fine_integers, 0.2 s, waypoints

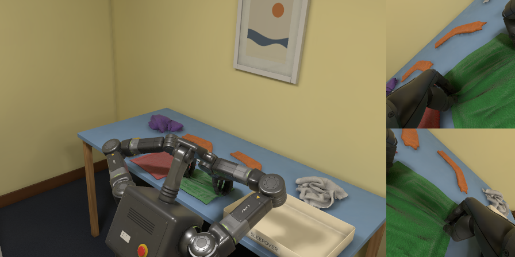R 525 46 797, 0 0 -100, 100 -1 0, 0, tips 17 33 124, 22 49 125, 5 47 125, -12 47 122, -27 49 110. L 525 248 798, 1 0 -100, -100 1 -1, 2, tips 17 -34 125, 22 -52 126, 6 -50 126, -12 -47 122, -28 -49 109. Base. Camera -591 -853 1721, 66 64 -40, 71 -71 3
52485,4596,79665,22313,22115,107,0,1727,3317,12407,2176,4870,12515,505,4719,12491,-1241,4719,12200,-2722,4930,10953,52493,24767,79798,-22084,22248,-30,168,1670,-3424,12490,2243,-5162,12606,561,-5021,12602,-1243,-4681,12192,-2799,-4867,10924,0,0,0

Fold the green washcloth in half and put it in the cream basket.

52502,4682,81854,22216,22214,-18,1,1896,6468,11042,1836,3047,11624,490,3936,12053,-1242,4807,12200,-2709,5022,10951,52570,24847,81935,-22226,22219,7,0,1860,-6753,10955,1845,-3052,11570,500,-4040,12091,-1242,-4749,12189,-2787,-4940,10922,0,-67,-4
